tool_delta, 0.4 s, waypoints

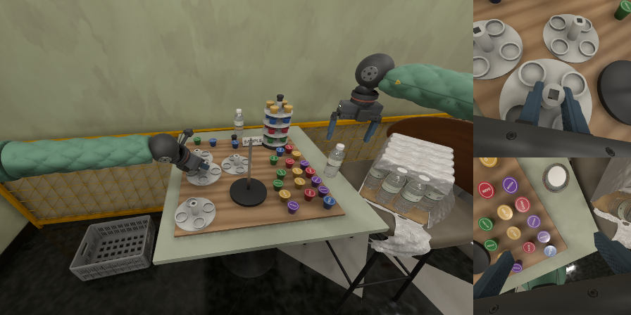R 378 324 559, 0 100 0, 99 0 -14, 110. L -132 465 583, 41 74 53, 79 0 -62, 25. Base. Camera 566, 0 59 81, 100 0 0

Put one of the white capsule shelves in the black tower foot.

R500500500500500500500 L608545401462500541496 B500500500
